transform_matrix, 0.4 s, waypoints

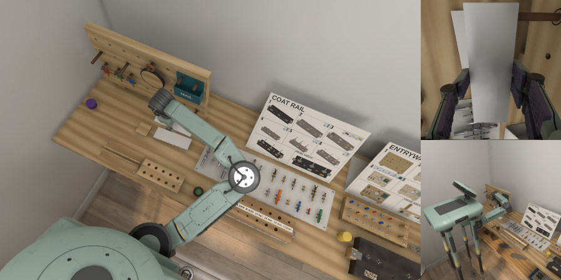R 685 181 149, 22 0 -98, 98 2 22, 57. Base. Camera 278 -110 1100, 39 11 -92, 43 -90 7
matrix: -0.016 0.976 0.216 0.685 1.000 0.017 -0.002 0.181 -0.005 0.216 -0.976 0.149; gripper: 0.057
base: 0.000 0.000 0.000

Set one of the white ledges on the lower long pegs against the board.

matrix: -0.016 0.951 0.309 0.729 1.000 0.015 0.006 0.198 0.001 0.309 -0.951 0.154; gripper: 0.051
